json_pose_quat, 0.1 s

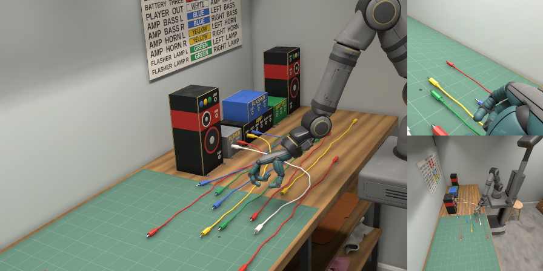R 381 300 70, -4 46 -89, 95 28 11, 10, tips 14 23 90, 15 56 92, 6 36 63. Base. Camera -164 1314 664, 54 -76 -35, -83 -56 -7
{"arm": {"position": [0.381, 0.300, 0.070], "rotation": [0.156, -0.572, -0.785, -0.181], "gripper": 0.010, "thumb": [0.014, 0.023, 0.090], "index": [0.015, 0.056, 0.092], "middle": [0.006, 0.036, 0.063]}, "base": [0.000, 0.000, 0.000]}

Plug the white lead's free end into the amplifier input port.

{"arm": {"position": [0.358, 0.334, 0.052], "rotation": [0.177, -0.648, -0.713, -0.200], "index": [0.014, 0.056, 0.092], "middle": [0.006, 0.036, 0.062]}}
